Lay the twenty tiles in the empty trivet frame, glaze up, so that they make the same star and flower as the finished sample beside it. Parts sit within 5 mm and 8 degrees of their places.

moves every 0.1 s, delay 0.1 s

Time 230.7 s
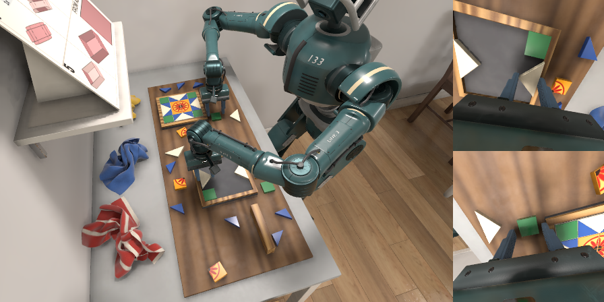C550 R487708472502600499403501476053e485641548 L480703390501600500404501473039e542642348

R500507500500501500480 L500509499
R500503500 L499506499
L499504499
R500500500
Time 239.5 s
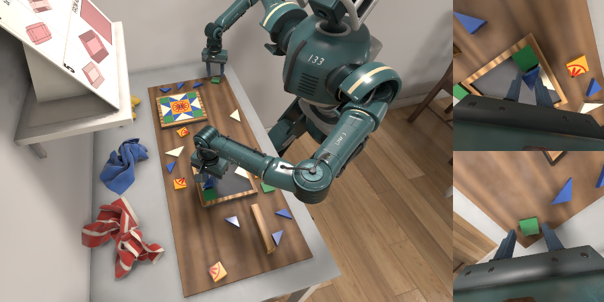C550 R484705537500600498402501521053e538621582 L485702384500600500413500549027e548640343

hold
R500500500
hold
R500501500
R501507500 L500502500500500499500
R501512500501501500500 L501504499501501499500
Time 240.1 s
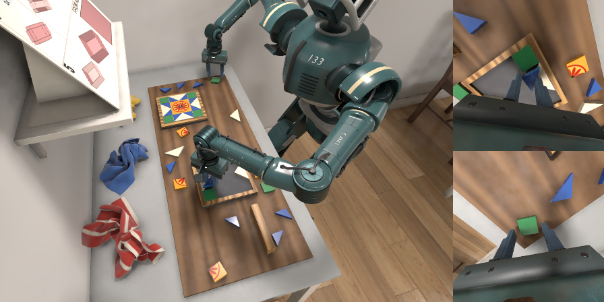C550 R484706537500600498402501520053e537621582 L485702384501600500413500549027e547640343

R500511500 L501505499
R500508500500500500480 L500506499
R500504500500500500500 L498506499
R500501500 L497504498
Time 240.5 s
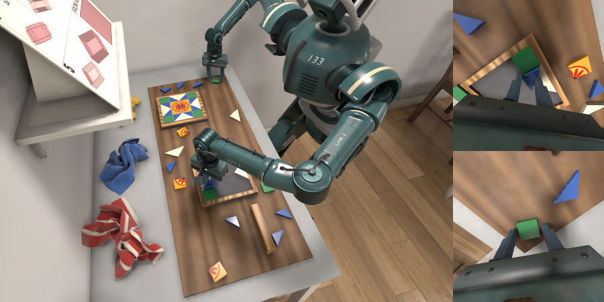C550 R485710537501600499402501521046e535621582 L485705384501600501413501550027e548641343

L498503498
hold
L500501500
R500500500500500500490
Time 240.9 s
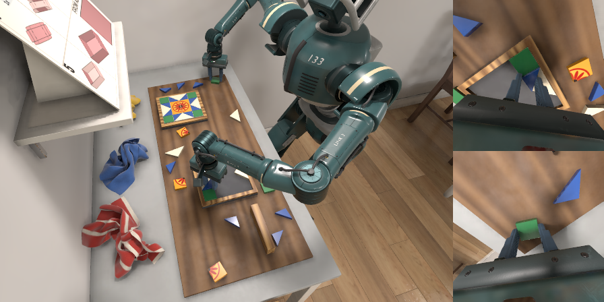C550 R485710537501600499402501521040e535621582 L484706383501600501413501550027e547641343

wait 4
L500500500500500500515
L500500500500499500505
hold
hold
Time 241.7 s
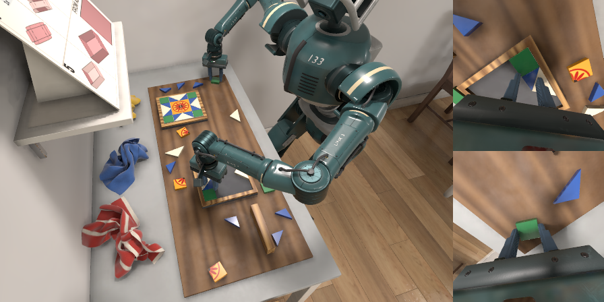C550 R485710537501600499402501521040e535621582 L484706383501600501413501549032e547641343

R500496500 L500496500
R500489500 L500490500
R500480494500499500500 L509487500500497500521
R498473482500498500500 L525490500500491500500
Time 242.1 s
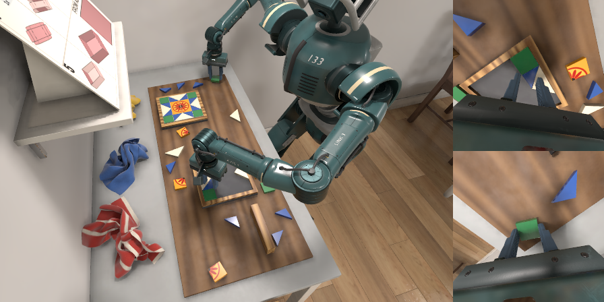C550 R484705536500600499402501521040e537621582 L486702383501600501412501547037e548640342

R496475469500497500500 L537494501500486500500
R494485456500495500500 L544498501500481500500
R493495449500494500500 L547500501500478500500e531499481
R494499447500494500500 L547500501500478500500e531498483
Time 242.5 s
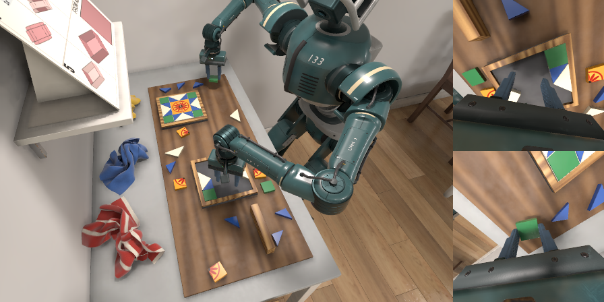C550 R483698518501600499401501514040e524625579 L504701384500600501402500522053e561640334

R495500447499495500500 L547500502500478500500e530499486
R497500447499495500500 L548502502500478499500
R498500447500494500500 L545504501500479499500
R498500447500494500500e453513464 L541506501500481499500
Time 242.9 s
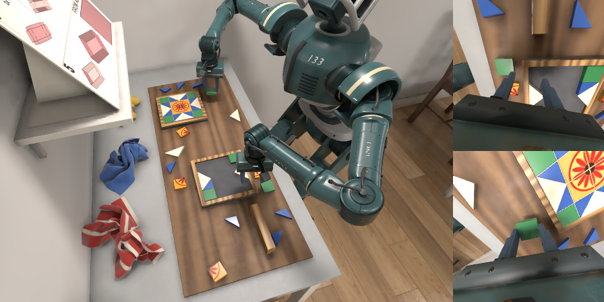C550 R482698498501600499400501506040e507631571 L522701384500600500400500493053e571640329

R497500447499495501500e457510460 L531508501500485499500
R497500448499495501500 L518510501500490499500
R497500448500494500500 L508508500500494499500
R496500447500494500500 L503504500
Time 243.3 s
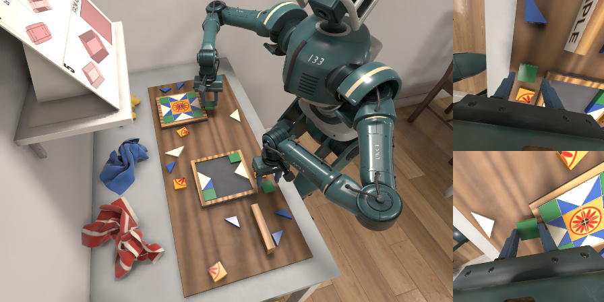C550 R481698472500600499400500497040e484638547 L534704385501600500404501472053e581641327

R496500447499494500500 L501501500500500500500
R496500448499495500500
R496499448500495500500e483503448
R496499447500494500500e487501447
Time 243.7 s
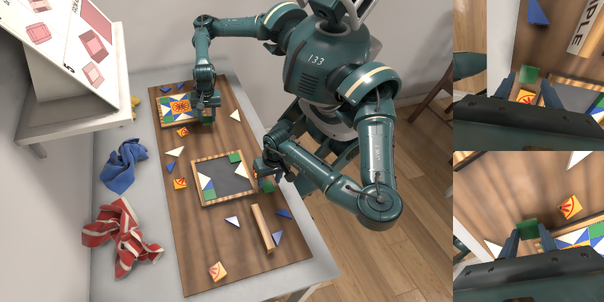C550 R479698448501600500401501488040e474641524 L534705385501600500404501472053e582641327

R496500447499494501500e491500448
R496500448499494501500
R496500448499494500500
R496500448499495500500
